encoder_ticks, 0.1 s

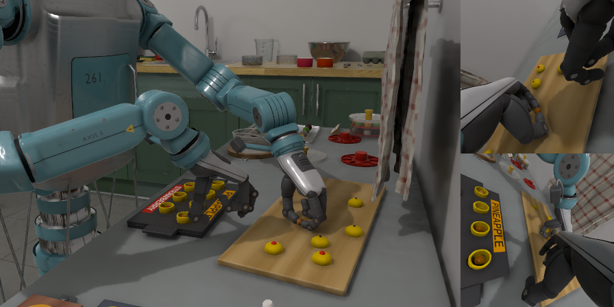R joints 38 41 -41 114 47 -67 4, 485 -156 40, 0 -1 -100, 73 69 -1, 33, tips 16 14 109, 15 80 110, 6 43 74. L joints 64 -1 -63 59 33 -55 20, 603 -70 7, 0 0 -100, -82 57 0, 4, tips 17 -31 106, 19 -57 107, 7 -43 73. Torso joints 233. Base. Camera 724 -769 346, -33 90 -27, 94 35 -1
2485,2519,1582,3343,2586,1286,2096,33,16,14,109,15,80,110,6,43,74,2777,2033,1326,2723,2427,1418,2278,4,17,-31,106,19,-57,107,7,-43,73,233,0,0,2048

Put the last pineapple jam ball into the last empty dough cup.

2532,2495,1585,3243,2623,1306,2037,33,16,14,109,15,80,110,6,43,73,2790,2048,1311,2755,2439,1400,2298,2,17,-32,106,19,-56,107,7,-43,72,233,0,0,2048
